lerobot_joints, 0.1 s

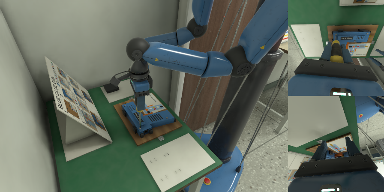R joints 28 -6 82 28 -87 -112, 366 -247 827, 9 49 -87, -98 18 0, 60. L joints -24 14 89 0 -103 -161, 482 34 965, 0 0 -100, -10 -100 0, 30. Torso joints 832. Base. Camera 660 542 1432, -28 -73 -62, -93 37 -1
{"right_j1.pos": 27.9, "right_j2.pos": -5.6, "right_j3.pos": 81.9, "right_j4.pos": 28.5, "right_j5.pos": -86.8, "right_j6.pos": -111.7, "right_grip.pos": 64, "left_j1.pos": -24.4, "left_j2.pos": 13.9, "left_j3.pos": 89.3, "left_j4.pos": -0.1, "left_j5.pos": -103.0, "left_j6.pos": -161.2, "left_grip.pos": 32, "t1.pos": 831.8, "forward.pos": 0.0, "left.pos": 0.0, "turn_left.pos": 0.0}

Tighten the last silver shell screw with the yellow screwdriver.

{"right_j1.pos": 27.9, "right_j2.pos": -5.6, "right_j3.pos": 82.0, "right_j4.pos": 28.5, "right_j5.pos": -86.8, "right_j6.pos": -111.7, "right_grip.pos": 64, "left_j1.pos": -24.2, "left_j2.pos": 13.9, "left_j3.pos": 89.7, "left_j4.pos": 0.3, "left_j5.pos": -103.4, "left_j6.pos": -138.3, "left_grip.pos": 0, "t1.pos": 832.0, "forward.pos": -0.1, "left.pos": 0.0, "turn_left.pos": 0.0}
